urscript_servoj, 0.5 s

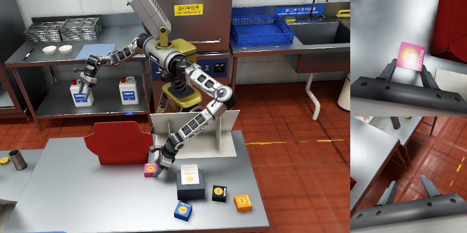R joints 40 45 -34 118 -134 90 33, 496 -215 954, 53 12 -84, 21 -98 0, 63. L joints 84 96 -116 104 -78 30 -35, 373 437 823, 44 -27 -86, -51 -86 0, 59. Torso joints 409. Base. Camera 748 1306 1867, -39 -69 -61, -85 53 -5
servoj([0.6948, 0.7852, -0.5896, 2.0531, -2.3403, 1.5674, 0.5700]) # right
rq_move(108) # right
servoj([1.4617, 1.6684, -2.0310, 1.8223, -1.3601, 0.5310, -0.6069]) # left
rq_move(117) # left
set_torso([0.409])
set_base([0.000, 0.000, 0.0000])

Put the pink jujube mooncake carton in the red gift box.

servoj([1.4876, 1.7199, -1.9474, 1.8638, -1.3935, 0.6381, -0.5486]) # left
rq_move(141) # left
set_base([0.000, 0.000, 0.0002])
